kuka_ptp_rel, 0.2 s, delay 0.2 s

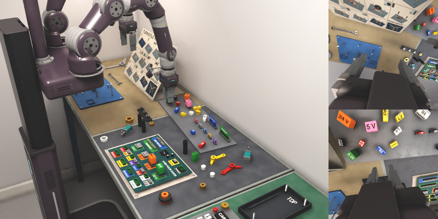R joints -9 49 27 88 -2 17 16, 449 -127 94, -1 -1 -100, -9 -100 1, 34. L joints -7 19 10 120 0 31 7, 388 148 289, 0 0 -100, 0 -100 0, 94. Torso joints 915. Base. Camera -301 -1407 846, 43 76 -48, 86 -51 -3

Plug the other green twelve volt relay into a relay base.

R: PTP_REL {A1 -2.68, A2 4.51, A3 -3.16, A4 -6.39, A5 0.16, A6 5.07, A7 -4.83}
L: PTP_REL {A1 -0.05, A2 -0.06, A3 0.01, A4 0.06, A5 -0.03, A6 -0.02, A7 0.07}
